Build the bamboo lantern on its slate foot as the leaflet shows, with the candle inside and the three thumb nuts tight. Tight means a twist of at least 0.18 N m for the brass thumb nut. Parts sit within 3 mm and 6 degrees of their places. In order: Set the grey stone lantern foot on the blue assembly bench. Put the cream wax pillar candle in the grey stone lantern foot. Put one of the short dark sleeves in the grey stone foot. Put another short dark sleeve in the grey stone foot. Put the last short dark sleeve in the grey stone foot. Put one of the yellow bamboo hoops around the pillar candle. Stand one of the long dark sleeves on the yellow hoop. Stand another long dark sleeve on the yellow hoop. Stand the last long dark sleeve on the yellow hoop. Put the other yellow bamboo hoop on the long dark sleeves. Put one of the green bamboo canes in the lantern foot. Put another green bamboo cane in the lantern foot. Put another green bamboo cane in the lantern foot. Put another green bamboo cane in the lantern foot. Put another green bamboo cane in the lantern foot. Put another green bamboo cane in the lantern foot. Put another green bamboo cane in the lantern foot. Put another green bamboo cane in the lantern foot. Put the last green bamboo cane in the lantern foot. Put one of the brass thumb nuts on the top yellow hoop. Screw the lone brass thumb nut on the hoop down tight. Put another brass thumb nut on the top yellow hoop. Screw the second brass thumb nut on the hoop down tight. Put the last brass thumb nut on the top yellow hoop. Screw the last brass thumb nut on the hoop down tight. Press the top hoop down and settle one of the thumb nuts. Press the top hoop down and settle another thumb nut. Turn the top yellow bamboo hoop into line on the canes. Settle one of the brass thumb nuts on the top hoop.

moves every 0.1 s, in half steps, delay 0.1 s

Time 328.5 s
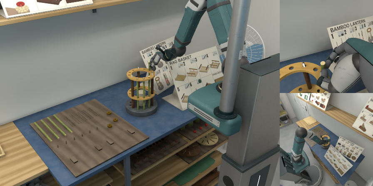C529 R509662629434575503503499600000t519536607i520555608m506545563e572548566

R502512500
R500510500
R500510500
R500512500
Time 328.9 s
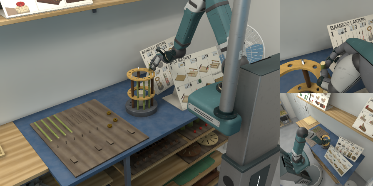C529 R509665629434575503503499600000t519536607i520555608m506545563e571549568

R500512500
R500510500
R500510500
R500510500
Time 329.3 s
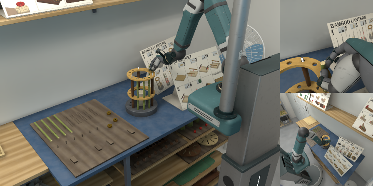C529 R509667629434575503503499600000t519536607i520555608m506545563e570551570

R500508500
hold
Rt501510494
Rt501511493i501490494
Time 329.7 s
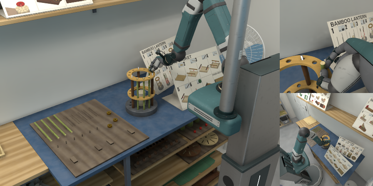C529 R509669629434575503503499600000t519536607i520555608m506545563e569551571

Rt501513492i501488493
Rt500507497i500494497
Rt500500501i499500500
Rt500497500i499502500
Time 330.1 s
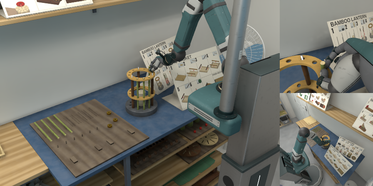C529 R509669629434575503503499600000t519536607i520555609m506545563e569551571

Rt500495500i500505500
Rt499491501i500510499m500499503
Rt498491502i499508500m500499506
Rt498493501i499504500
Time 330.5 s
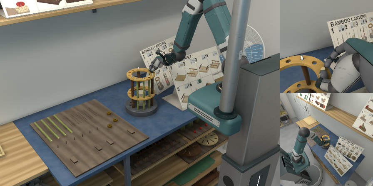C529 R509669629434575503503499600006t519531607i519560608m506545563e569551571

Rt498496499i499501500m500500506
Rt498498498m500500506
hold
Rt498500499m500500503
